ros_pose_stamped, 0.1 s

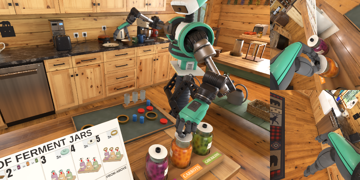R 433 -215 1273, -1 0 -100, 100 -7 0, 96, tips 15 -12 123, 21 106 124, 4 106 125, -13 107 122, -28 104 102. L 166 705 1107, 0 0 -100, -82 -58 0, 10, tips 15 -33 124, 24 -57 125, 7 -59 125, -10 -43 56, -22 -42 51. Base. Camera 371 1212 1547, -3 -89 -46, -100 3 1
right_pose: {position: {x: 0.4327, y: -0.2149, z: 1.2726}, orientation: {x: -0.733, y: -0.681, z: 0.003, w: 0.000}}
right_gripper: {position: 0.0960}
right_thumb: {thumb_x: 0.0150, thumb_y: -0.0121, thumb_z: 0.1231}
right_index: {index_x: 0.0211, index_y: 0.1057, index_z: 0.1242}
right_middle: {middle_x: 0.0040, middle_y: 0.1063, middle_z: 0.1253}
right_ring: {ring_x: -0.0125, ring_y: 0.1067, ring_z: 0.1216}
right_little: {little_x: -0.0281, little_y: 0.1044, little_z: 0.1022}
left_pose: {position: {x: 0.1665, y: 0.7046, z: 1.1075}, orientation: {x: 0.887, y: -0.461, z: 0.001, w: 0.000}}
left_gripper: {position: 0.0101}
left_thumb: {thumb_x: 0.0148, thumb_y: -0.0331, thumb_z: 0.1242}
left_index: {index_x: 0.0239, index_y: -0.0571, index_z: 0.1255}
left_middle: {middle_x: 0.0068, middle_y: -0.0592, middle_z: 0.1253}
left_ring: {ring_x: -0.0102, ring_y: -0.0429, ring_z: 0.0560}
left_little: {little_x: -0.0219, little_y: -0.0420, little_z: 0.0511}
base: {forward: 0.0000, left: 0.0000, turn_left: 0.000}

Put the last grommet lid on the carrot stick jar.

right_thumb: {thumb_x: 0.0149, thumb_y: -0.0120, thumb_z: 0.1231}
left_pose: {position: {x: 0.1664, y: 0.7044, z: 1.1050}, orientation: {x: 0.888, y: -0.461, z: 0.001, w: 0.001}}
left_gripper: {position: 0.0000}
left_thumb: {thumb_x: 0.0151, thumb_y: -0.0426, thumb_z: 0.1213}
left_index: {index_x: 0.0230, index_y: -0.0526, index_z: 0.1236}
left_middle: {middle_x: 0.0064, middle_y: -0.0541, middle_z: 0.1232}
left_ring: {ring_x: -0.0106, ring_y: -0.0424, ring_z: 0.0555}
left_little: {little_x: -0.0213, little_y: -0.0411, little_z: 0.0517}
base: {forward: -0.0001, left: -0.0001, turn_left: 0.000}
